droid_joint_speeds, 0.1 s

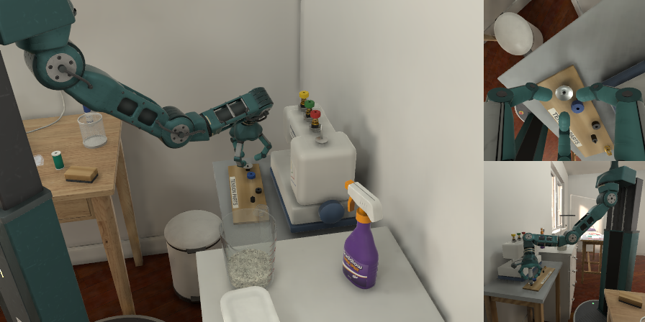R joints 20 39 57 40 -98 91, 577 -102 43, 0 0 -100, -27 -96 0, 41, tips 0 -29 136, 25 14 136, -25 14 136. Torso joints 626. Base. Camera -475 -979 909, 64 55 -53, 62 -78 -5

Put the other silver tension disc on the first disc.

[0.00, 0.01, -0.21, -0.01, 0.15, -0.13, 0.72, 0.000, 0.000, 0.000, 0.000, 0.000, 0.000, 0.000, 0.000, 0.000, 0.000, 0.000, 0.000, 0.00]
